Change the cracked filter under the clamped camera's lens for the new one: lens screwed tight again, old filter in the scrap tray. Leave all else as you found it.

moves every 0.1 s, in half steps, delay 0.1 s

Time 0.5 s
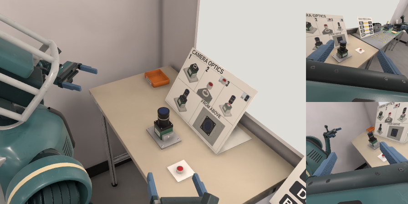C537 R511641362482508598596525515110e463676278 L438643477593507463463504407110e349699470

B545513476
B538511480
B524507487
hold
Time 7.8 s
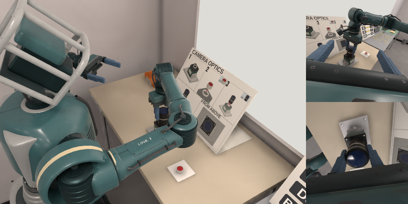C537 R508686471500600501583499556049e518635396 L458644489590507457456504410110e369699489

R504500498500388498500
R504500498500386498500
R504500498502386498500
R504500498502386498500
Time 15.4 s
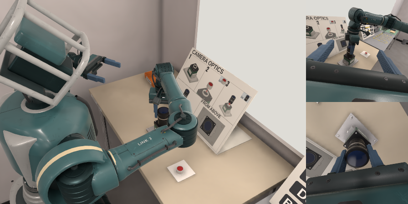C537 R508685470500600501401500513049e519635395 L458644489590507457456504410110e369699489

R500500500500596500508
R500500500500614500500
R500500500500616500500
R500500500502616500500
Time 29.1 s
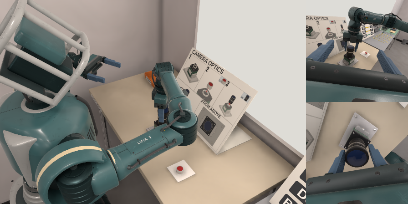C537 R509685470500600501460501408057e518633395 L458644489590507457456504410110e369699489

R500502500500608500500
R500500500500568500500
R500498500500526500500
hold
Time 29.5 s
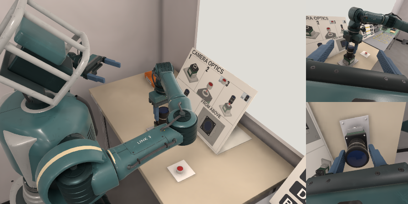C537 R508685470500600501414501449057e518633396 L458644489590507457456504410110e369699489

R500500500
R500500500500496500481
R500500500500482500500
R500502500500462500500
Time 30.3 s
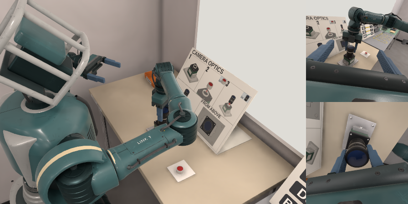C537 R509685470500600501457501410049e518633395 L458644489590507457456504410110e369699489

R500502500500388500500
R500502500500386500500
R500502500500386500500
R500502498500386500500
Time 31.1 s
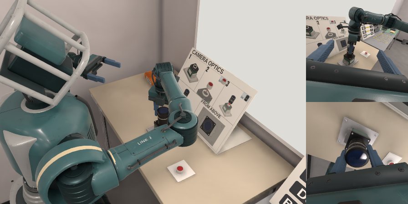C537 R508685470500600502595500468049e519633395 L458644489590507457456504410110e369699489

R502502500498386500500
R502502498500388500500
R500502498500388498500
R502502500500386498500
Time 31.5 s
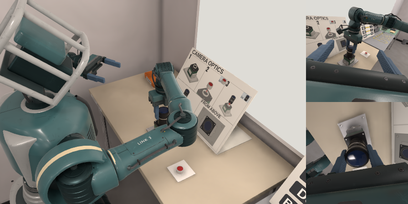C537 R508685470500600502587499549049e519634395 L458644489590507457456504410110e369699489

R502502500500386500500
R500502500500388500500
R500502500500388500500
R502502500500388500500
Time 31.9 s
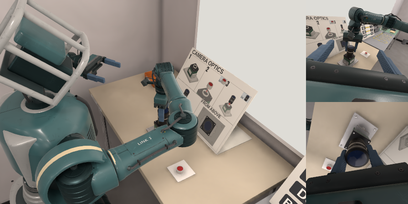C537 R508685470500600502522498598049e519634395 L458644489590507457456504410110e369699489

R502502500500386500500
R500502500500388498500
R500502500500386498500
R500502500500386500500
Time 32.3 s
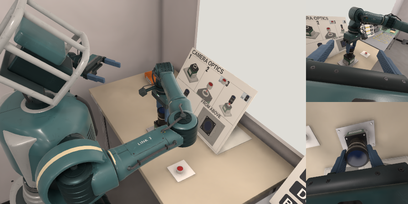C537 R508685470500600502442499582049e519634395 L458644489590507457456504410110e369699489

R500500500500386500500
R500498500500394500500
R500494500500432500500
R500490500
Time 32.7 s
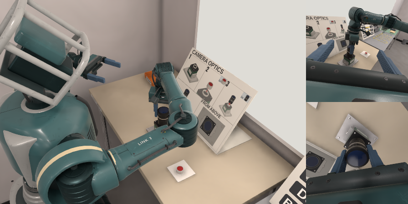C537 R508685470500600501401500516049e519634395 L458644489590507457456504410110e369699489

hold
hold
hold
R500480502500502500500 L518506500500498502460
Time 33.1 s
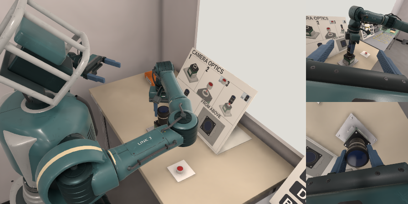C537 R508684470500600501401500512049e519633395 L458644489590507457456504410110e369699489

R502460498500508500500 L538512503501496506460
R514446479500514498500 L563520507501496510460
R530446455501518494500 L585528507503494514460
R550462427503520492500 L602536501504492518460
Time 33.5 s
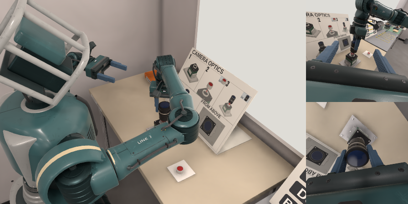C537 R510675467501600502402501520049e519630394 L468647490590512459458502409084e370697494

R562486406503522492500 L608542495504490520466e550464566
R569496396503522490500 L611550484504488522500e569472556
R569498394505522490500 L602552475502486524500e582482545
R567498396505522490500 L574546476503482534500e586480539
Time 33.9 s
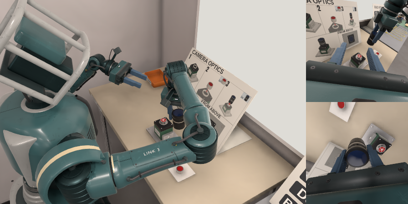C537 R524672447509600504407507535049e527627374 L491657487590527465464498407048e381690508

R569498396505522490500 L550542480506478544500e595472536
R568498398505520490500 L535536481506476548500
R567498396505520490500 L530538479506476550500
R567496396507520489500 L526536478506476550500
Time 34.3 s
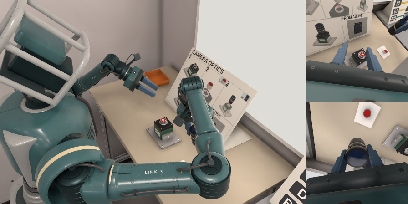C537 R539671425518598507414512550049e530628350 L502666483581555480481493402046e401685515

R567496396507522489500 L524536474506476550500
R567498396507522491500 L519536468506476550500
R566498400507520491500 L515534467506478548500e601452485
R560498409507518491500 L513532467506480544500e584438493
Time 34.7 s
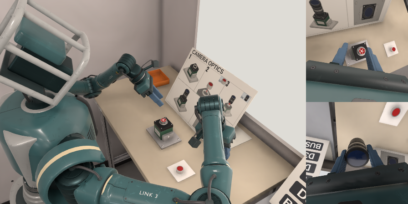C537 R553671403526596509424514564049e526630328 L507674476557582495501494400046e426678514

R549498422507516491500 L511528469505484538500e566442492
R537496443505512494500 L508522477504488528500e547458490
R525498462504508496500 L505514486502492518500e531474491
R513498483 L501506494501496508500e514488497
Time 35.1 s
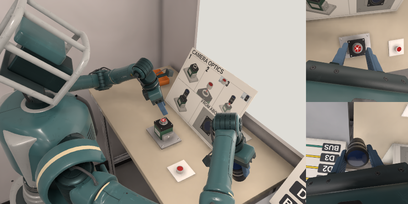C537 R563671387532594511432515572049e519632313 L509679471535593504513500401046e441667512

hold
hold
hold
L500514498e495496506
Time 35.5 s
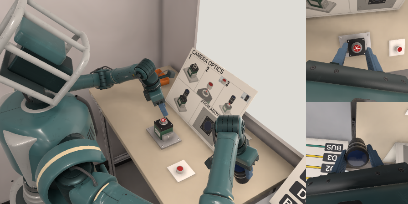C537 R564670386533594511433515572049e518632312 L509680470533594505514500401046e443665512

L500530496e487492513
L498542496e483492515
L498548496e483496513
L498544496e487504507
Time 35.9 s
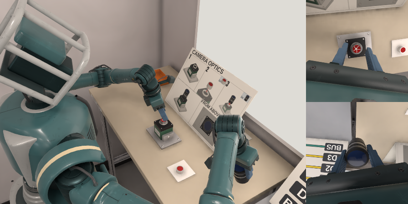C537 R564670386533594511433515572049e519632312 L509687469533594505514500401046e440664514

L498530498
L498514498
L500504500
hold
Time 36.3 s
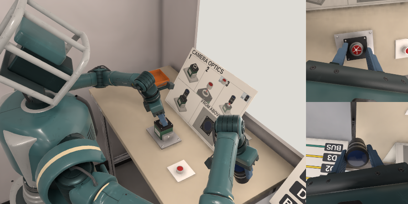C537 R564671386533594511433515572049e519632312 L509692469534594505514500401046e438665515

hold
L500500500500500500476
hold
hold
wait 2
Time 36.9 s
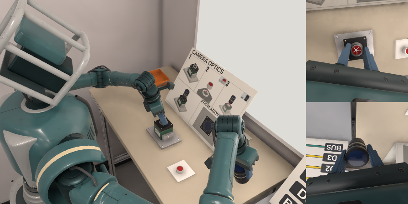C537 R564671386533594511433515572049e519632312 L509692469534594505514500401027e438665515

hold
L500498500500500500494
L498482504
L499464512500498500500
L498462542500492500500
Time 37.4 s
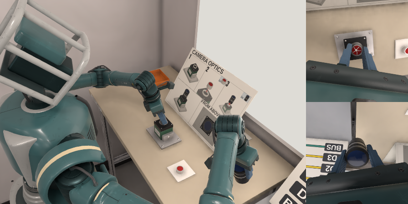C537 R564671386533594511433515572049e519632312 L509691469533594505514500401027e439664515

L497470577500484500500
L495486607500480498500
L494502619502478498500
L495510625502476498500
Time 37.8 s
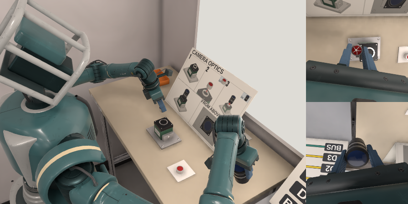C537 R564671386533594511433515572049e519632312 L508685484533594508524500403027e433660520

L494508623502476496500
L493508625504478496500
L493508625504478498500
L493510625502476498500
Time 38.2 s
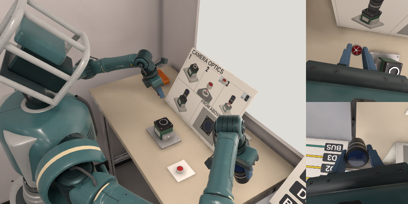C537 R564671386533594511433515572049e519632312 L507687511533593515540501408027e421659526

L493510625502476498500
L493510625502476498500
L494508623502476496500
L495508625504476496500
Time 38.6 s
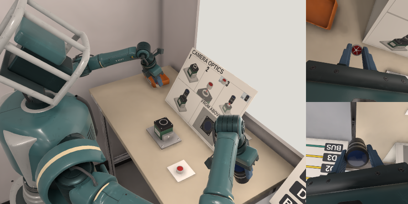C537 R564670386533594511433515572049e519632312 L506689538531593521555501417027e416657528

L493508625504476498500
L494508621502478498500
L494510619502478496500
L495518609504478496500
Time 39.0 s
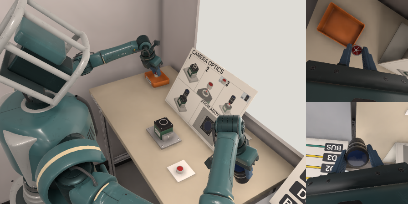C537 R564670386533594511433515572049e519632312 L504691565528592527569500428027e418655528

L495526587504482498500
L498530552502490500500
L502530522502496500500
L502520504
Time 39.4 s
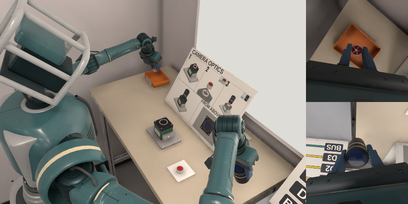C537 R564671386533594511433515572049e519632312 L503696584526591532578500437027e425653526

hold
hold
hold
hold
L502512498
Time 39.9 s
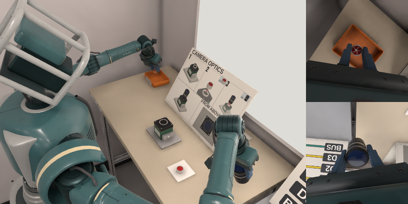C537 R564671386533594511433515572049e519632312 L503699584526591533578500437027e426654525

L503528494
L505542492
L505548490
L505538492
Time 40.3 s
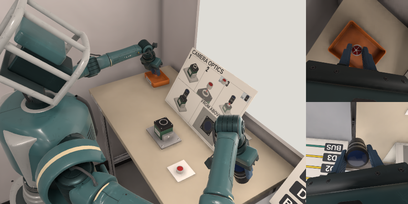C537 R564671386533594511433515572049e519632312 L504705583526591532578500437027e426656525

L503528494
hold
L500504498
hold
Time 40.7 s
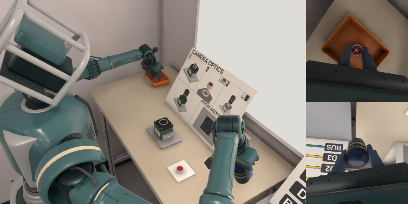C537 R564670386533594511433515572049e519632312 L505710582526591533578500437027e427659524

hold
L500502500500500500519
hold
hold
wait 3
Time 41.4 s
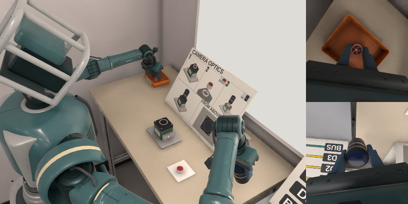C537 R564671386533594511433515572049e519632312 L505710582526591533578500437034e426659524

L500500500
hold
L500496500
L500480500
L500458500
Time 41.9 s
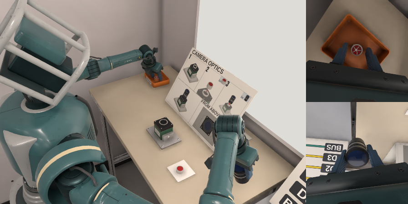C537 R564671386533594511433515572049e519632312 L505710582526591533578500437046e426659524

L500432496
L501412486
L505402463498506500500
L508408435498512502500
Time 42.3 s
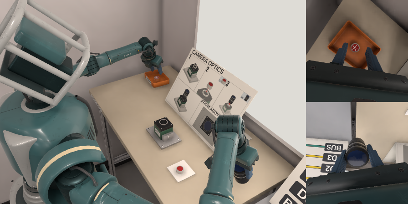C537 R564671386533594511433515572049e519632312 L505697580526591533578500437046e425654526

L512436409500520502500
L514462386500526502500
L516486376498528502500
L517496372496528502500
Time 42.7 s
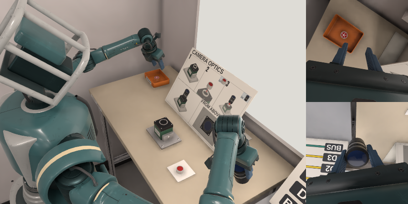C537 R564671386533594511433515572049e519632312 L507682562530591529569501427046e420652528

L517504372498528504500
L515504372498526504500
L515504372498526502500
L517504370498528502500
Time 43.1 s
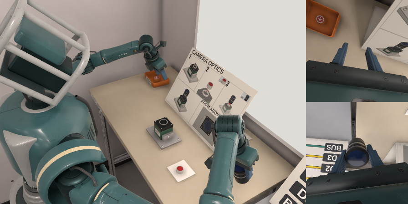C537 R564671386533594511433515572049e519632312 L510681536533592523553502415046e420654527

L515504372498528504500
L515502372496526502500
L515500374496526502500
L515500374498526502500
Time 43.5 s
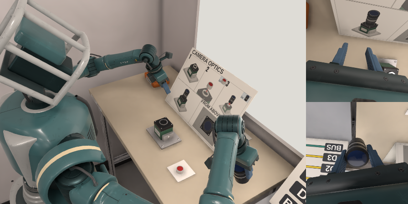C537 R564671386533594511433515572049e519632312 L513682508535592515535502406046e427656524

L515500372500526502500
L515502374498526502500
L515502374498526502500
L514500376498526502500e564510448
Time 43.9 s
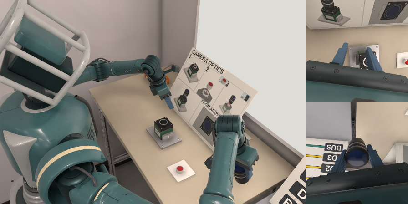C537 R564670386533594511433515572049e519632312 L517682481536593507516501401046e439658517

L513500374498526502500
L513502374498526502500
L514500376500526502500
L514506376500526502500
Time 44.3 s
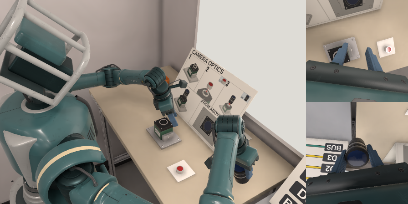C537 R564671386533594511433515572049e519632312 L520682454535594500497501400046e453659505

L514520378498526502500
L511538389498526502500
L507560417498520500500
L506572451
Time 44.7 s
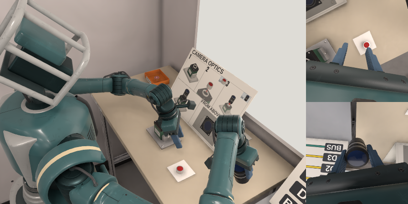C537 R564670386533594511433515572049e519632312 L522686428532594493478501403046e464659490

L502564482
L500544496
L500522502500500500500
hold
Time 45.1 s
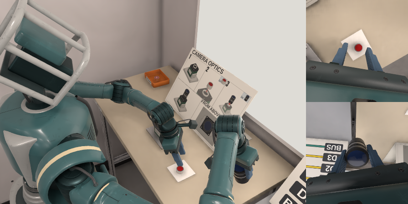C537 R564670386533594511433515572049e519632312 L523699421533594491474500403046e464665487

hold
hold
L498512496
L497526494
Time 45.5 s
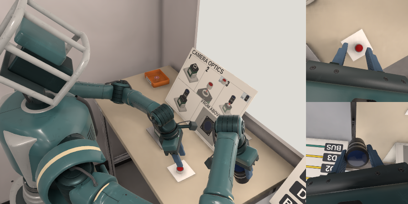C537 R564671386533594511433515572049e519632312 L523700421532594491474500403046e463666487

L499538492
L499542492
L497536492
L497526494
